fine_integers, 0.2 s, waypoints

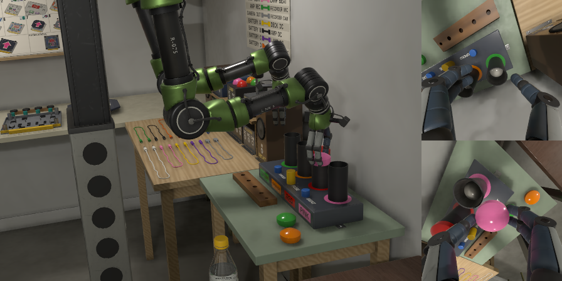R 509 -168 197, 1 1 -100, -75 -67 -1, 51, tips 0 -34 145, 12 34 147, -12 34 147. L 528 167 228, -1 -1 -100, 53 85 -2, 67, tips 0 43 146, 12 -41 146, -12 -41 146. Base. Camera -149 -1471 713, 24 92 -30, 96 -27 -6
50861,-16781,19650,-28581,12791,-74,5064,0,-3412,14507,1151,3361,14669,-1152,3362,14699,52827,16661,22767,-8591,-30142,246,6673,0,4272,14555,1151,-4144,14641,-1152,-4078,14613,0,0,0

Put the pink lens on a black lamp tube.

56022,-16763,19757,-28613,12956,74,3622,0,-2376,14326,1152,2405,14532,-1152,2398,14562,52857,16661,22745,-8591,-30142,254,6664,0,4265,14561,1151,-4180,14643,-1152,-4115,14615,-1,-4,1
